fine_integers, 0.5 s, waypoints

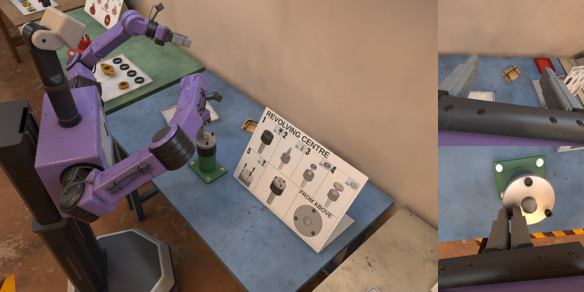R 435 49 979, 0 0 -100, 47 -88 0, 9. L 472 400 1153, 90 -18 -39, -3 -93 35, 94. Base. Camera 282 -899 1883, 17 68 -71, 97 -25 -1
43536,4929,97877,-30460,-7684,-13,878,47172,40031,115252,23731,2313,15018,9400,0,0,0

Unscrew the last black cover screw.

43562,4931,97875,-20224,-24065,-4,0,47175,40038,115253,23731,2313,15019,9400,1,0,-1
